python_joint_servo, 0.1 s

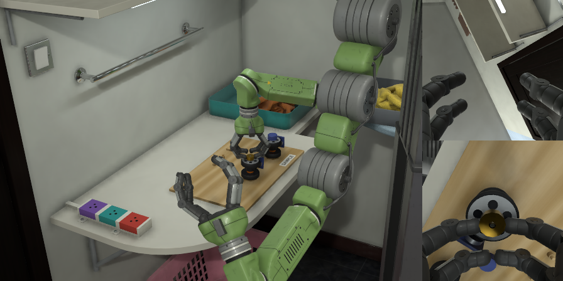R joints 3 -28 37 89 140 120 124, 370 -208 838, 0 1 -100, 98 21 1, 20, tips 19 -18 131, 18 18 131, -18 9 128, -18 -10 128. L joints 60 27 -9 56 -114 158 -24, 409 450 1154, 43 -53 73, 89 11 -45, 61, tips 19 39 147, 18 -39 147, -18 -39 147, -18 39 147. Torso joints 807. Base. Camera 233 1407 1697, 14 -89 -44, -99 -14 -4
right.servo_j([0.050, -0.494, 0.641, 1.558, 2.436, 2.101, 2.164])
right.gripper.move(0.020)
right.move_thumb(0.019, -0.018, 0.131)
right.move_index(0.018, 0.018, 0.131)
right.move_middle(-0.018, 0.009, 0.128)
right.move_ring(-0.018, -0.010, 0.128)
left.servo_j([1.053, 0.468, -0.163, 0.976, -1.992, 2.756, -0.425])
left.gripper.move(0.061)
left.move_thumb(0.019, 0.039, 0.147)
left.move_index(0.018, -0.039, 0.147)
left.move_middle(-0.018, -0.039, 0.147)
left.move_ring(-0.018, 0.039, 0.147)
torso.move(0.807)
base.move(0.000, 0.000, 0.000)

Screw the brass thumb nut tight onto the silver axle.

right.servo_j([0.045, -0.494, 0.584, 1.624, 2.427, 2.112, 2.629])
right.gripper.move(0.005)
right.move_thumb(0.019, -0.014, 0.129)
right.move_index(0.018, 0.011, 0.128)
left.gripper.move(0.062)
